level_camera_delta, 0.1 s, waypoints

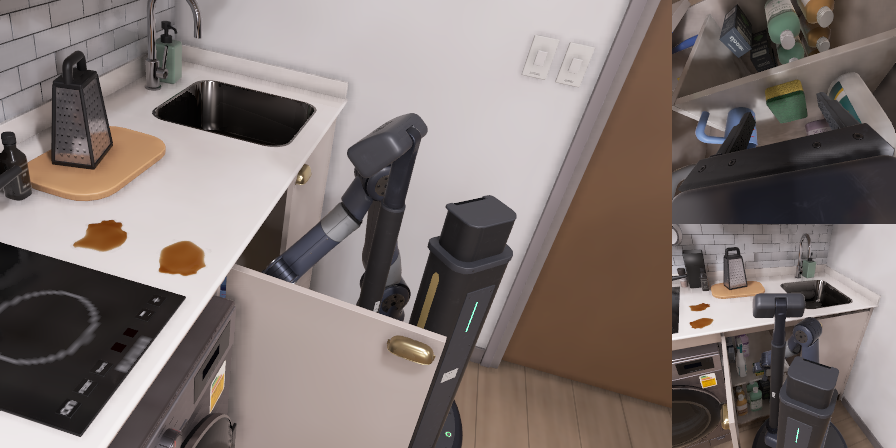R -115 1057 1113, -51 85 13, -24 0 -97, 91. Camera 1123, 8 54 84, 99 -15 0

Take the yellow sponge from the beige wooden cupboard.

R500501499500500500500
